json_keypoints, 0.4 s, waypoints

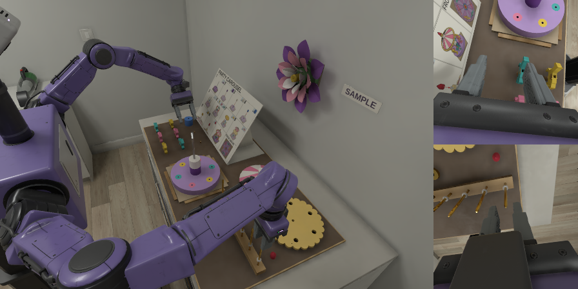R 536 -436 169, 0 0 -100, -5 -100 0, 24. L 587 221 144, -2 -70 -72, -100 4 -1, 57. Camera 280 -686 755, 35 70 -63, 89 -45 -1
{"right": {"points": [535.8, -435.8, 289.3, 536.9, -413.9, 169.3, 534.5, -457.8, 169.3]}, "left": {"points": [589.9, 304.7, 230.2, 548.8, 222.4, 144.2, 625.4, 219.4, 144.7]}}

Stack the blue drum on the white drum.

{"right": {"points": [536.1, -435.7, 289.2, 537.1, -413.8, 169.2, 534.7, -457.7, 169.2]}, "left": {"points": [612.8, 462.9, 171.1, 591.9, 373.3, 85.0, 667.2, 388.3, 85.4]}}
